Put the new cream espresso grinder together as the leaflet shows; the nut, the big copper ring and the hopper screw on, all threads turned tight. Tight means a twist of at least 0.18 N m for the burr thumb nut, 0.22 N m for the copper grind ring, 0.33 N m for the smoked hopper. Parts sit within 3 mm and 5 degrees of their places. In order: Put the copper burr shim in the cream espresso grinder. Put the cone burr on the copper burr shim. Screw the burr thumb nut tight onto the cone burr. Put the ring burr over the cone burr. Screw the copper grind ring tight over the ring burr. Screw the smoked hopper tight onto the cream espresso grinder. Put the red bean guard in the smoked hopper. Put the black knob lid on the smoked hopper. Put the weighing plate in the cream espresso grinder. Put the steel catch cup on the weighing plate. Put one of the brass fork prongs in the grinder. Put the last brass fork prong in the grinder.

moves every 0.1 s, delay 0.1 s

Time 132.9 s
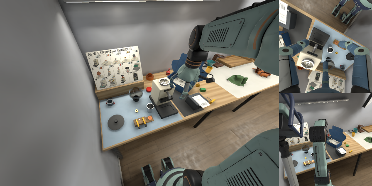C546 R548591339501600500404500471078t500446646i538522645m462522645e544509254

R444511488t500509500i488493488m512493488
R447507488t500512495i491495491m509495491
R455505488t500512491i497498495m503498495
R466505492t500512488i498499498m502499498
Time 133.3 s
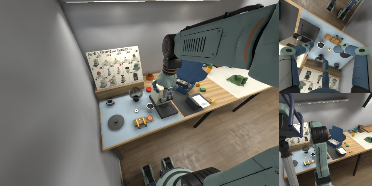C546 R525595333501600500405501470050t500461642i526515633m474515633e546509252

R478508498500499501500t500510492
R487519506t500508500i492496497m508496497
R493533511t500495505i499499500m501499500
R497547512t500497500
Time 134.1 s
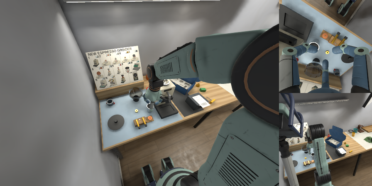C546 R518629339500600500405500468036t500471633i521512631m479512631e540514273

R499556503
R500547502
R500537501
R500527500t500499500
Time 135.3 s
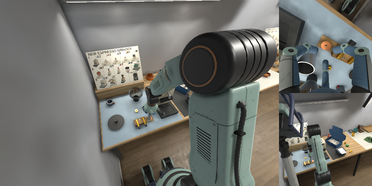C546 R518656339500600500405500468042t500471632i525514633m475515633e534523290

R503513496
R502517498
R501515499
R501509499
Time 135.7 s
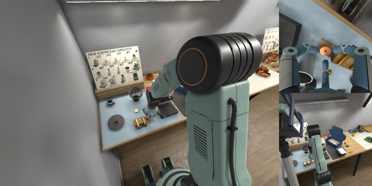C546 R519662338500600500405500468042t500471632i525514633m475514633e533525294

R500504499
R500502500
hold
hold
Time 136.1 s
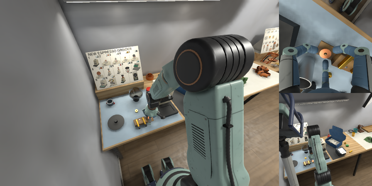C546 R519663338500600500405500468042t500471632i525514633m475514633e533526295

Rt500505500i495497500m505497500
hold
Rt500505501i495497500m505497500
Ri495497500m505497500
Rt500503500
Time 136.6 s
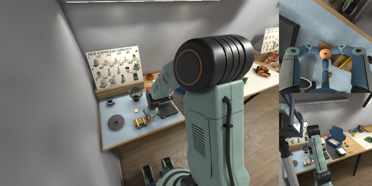C546 R519663338500600500405500468030t500476633i520512633m480512633e533526295

Rt500503500
Rt500500499i498499499m502499499
R500500500t500501498i495497497m505497497
hold
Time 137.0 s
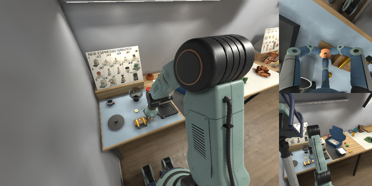C546 R519663338500600500405500468025t500478632i517510632m483510632e533526295

Rt500503498i495497497m505497497
Rt500503499
hold
hold
R500494500
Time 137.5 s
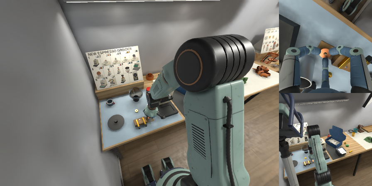C546 R519663338500600500405500468024t500478632i517509632m483509632e533526295

R500485500
R501471502
R503459504
R505453508500501500500
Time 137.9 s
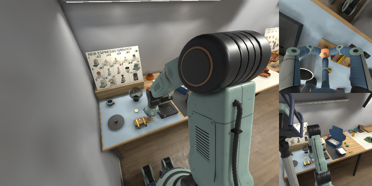C546 R519653339500600500405500468024t500478632i517509632m483509632e536520286

R507451512
R509451516
R511453520
R513455524500501500500
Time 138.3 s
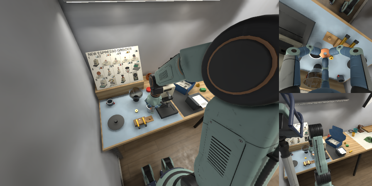C546 R523632344500600500405500469024t500478632i517509632m483509632e540516277

R514456527
R516459530
R517461532500501499500
R518464534
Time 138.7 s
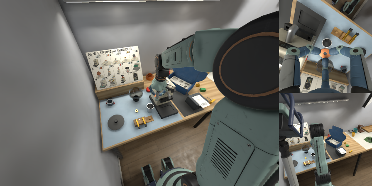C546 R529613357499600500405500470024t500478632i517509632m483509632e541516278

R519467535
R521471537
R521474539500501500500
R519482536
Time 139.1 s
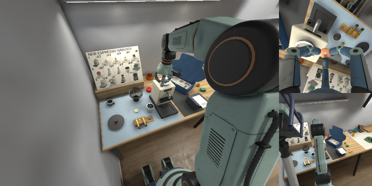C546 R538599372500600500404500470024t500478632i517509632m483509632e543521289

R516490531
R511500520
R506506510
R502505504
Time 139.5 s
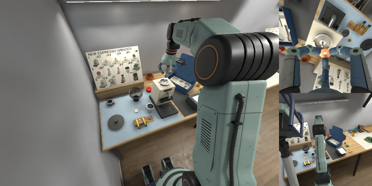C546 R544596383500600500404500471024t500478632i517509632m483509632e544526297

hold
hold
hold
R500501500
R500503500
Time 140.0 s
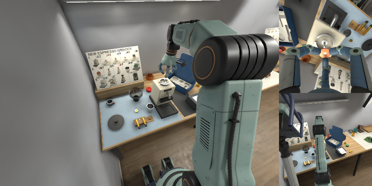C546 R544597384500600500404500471024t500478632i517509632m483509632e544526297

R501505500
R501505500
R501505500
R500505500
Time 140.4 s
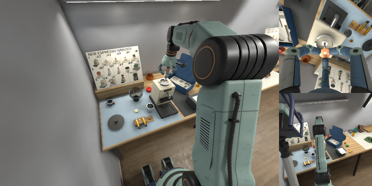C546 R544599384500600500404500471024t500478632i517509632m483509632e545526297

R500505500
R500505500
R501505500
R501505500
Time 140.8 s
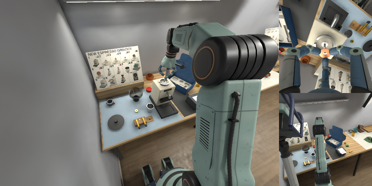C546 R545601384500600500404500471024t500478632i517509632m483509632e545526298

R500505500
R500505500
R500505500
R500505501i495499498m505498498
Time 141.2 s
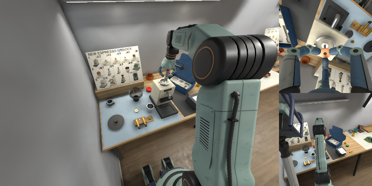C546 R545603384500600500404500471024t500478632i517509632m483509632e545527298

R499504501
R499503501
R499503501
R499503501i495498497m506498497
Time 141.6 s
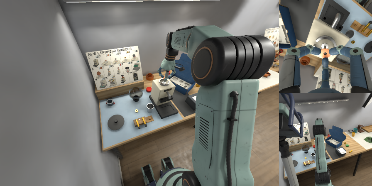C546 R544605384500600500404500471024t500478632i517510632m483510633e544527299

hold
R500502500
R500503500
R500504500
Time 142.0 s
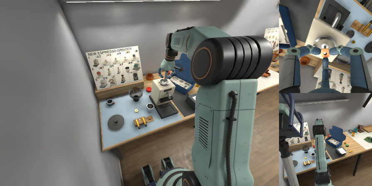C546 R544606385500600500404500471024t500478632i517509632m483510633e544527299

R500504500
R500503500
R500503500
R500503500
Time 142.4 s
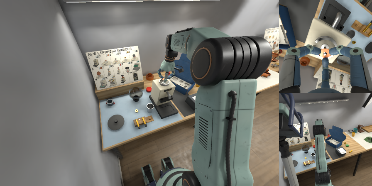C546 R544607385500600500404500471024t500478632i517509632m483510633e544527299

R500503500
R500503500
R500500500
hold
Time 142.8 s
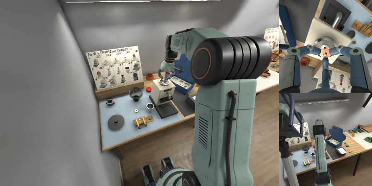C546 R544608385500600500404500471024t500478632i517509632m483510632e544527299

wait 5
R499501501
hold
hold
R499501500
R499501499
hold
R500501499
hold
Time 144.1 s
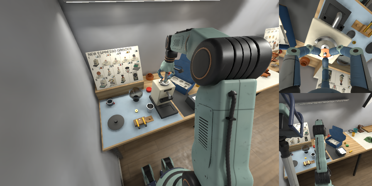C546 R544608384500600500404500471024t500478632i517509632m483509633e544527299

R501501500
hold
R500501501
hold
R499500501
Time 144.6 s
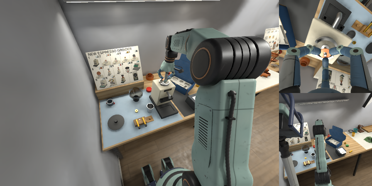C546 R544608385500600500404500471024t500478632i517509632m484510633e544528299

R499500500
R499501500i494499498
R500503499
R500503499
R500503500
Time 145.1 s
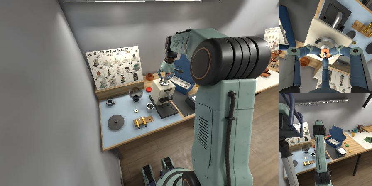C546 R544609384500600500404500471024t500478632i517509633m483509633e544528299

R499503500
R499503500
R500503500t500502499i495500498m505498497
R500503500
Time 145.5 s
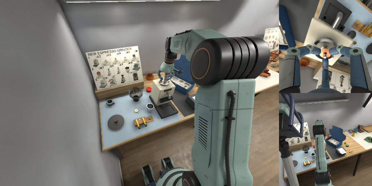C546 R544610384500600500404500471024t500478632i517509633m483509633e544528300

hold
hold
Ri496500498m504498498
Rt500501500i498500499m502499499
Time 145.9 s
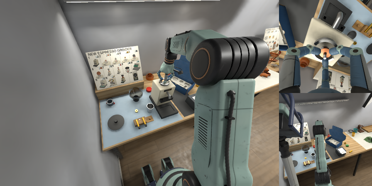C546 R544611384500600500404500471024t500478632i517509633m483509633e544528300

Rt500499500i501500500m499500500
Rt500497500i503501500m497502500
Rt500495500i505503500m496503500
Ri506504500m494504500
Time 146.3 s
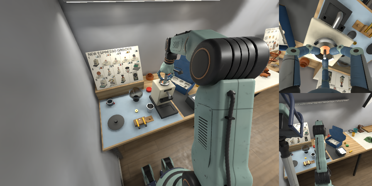C546 R544611384500600500404500471030t500475633i519510633m481511633e544528300

hold
hold
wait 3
R500499500
hold
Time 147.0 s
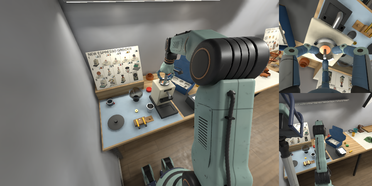C546 R544611384500600500404500471038t500473633i524513633m476513633e544528300

R500498500
R500495500
R500492500
R500489500
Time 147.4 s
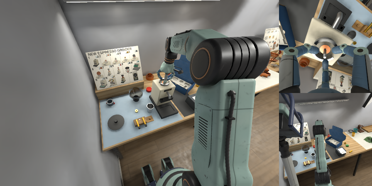C546 R544609384500600500404500471038t500473633i524513633m476513633e544528299

R500487500
R500488500
R500491500
R500494500
